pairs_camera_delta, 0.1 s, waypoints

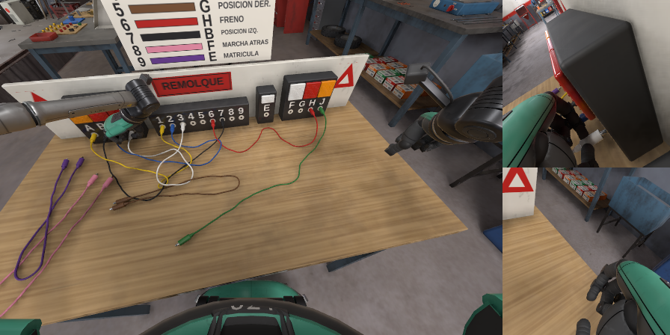R 345 -52 437, -16 43 89, 77 -51 39, 13, tips 17 27 106, 18 67 108, 6 43 74, -10 40 66, -22 39 60. L -405 -97 603, -16 47 87, 98 -1 19, 0, tips 18 -36 106, 18 -56 108, 7 -46 63, -10 -43 55, -22 -42 50. Base. Head 0 46. Camera 452, 0 -61 -79

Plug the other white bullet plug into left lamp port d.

R: position x=+0 y=+1 z=-1 rotation rx=+0.0 ry=+0.1 rz=+0.1 grip=+1 thumb thumb_x=-1 thumb_y=+0 thumb_z=+0 index index_x=+0 index_y=+0 index_z=+0 middle middle_x=+0 middle_y=+0 middle_z=-1 little little_x=+0 little_y=+0 little_z=+0 | L: position x=+8 y=+18 z=-32 rotation rx=+8.0 ry=-3.8 rz=-3.1 grip=-1 thumb thumb_x=+2 thumb_y=-17 thumb_z=-10 index index_x=+4 index_y=+18 index_z=-13 middle middle_x=+0 middle_y=+0 middle_z=+0 ring ring_x=+0 ring_y=+0 ring_z=+1 little little_x=+0 little_y=+0 little_z=+1 | base forward=+0 left=+0 turn_left=+0.1 | head pan=+0.3 tilt=-0.4
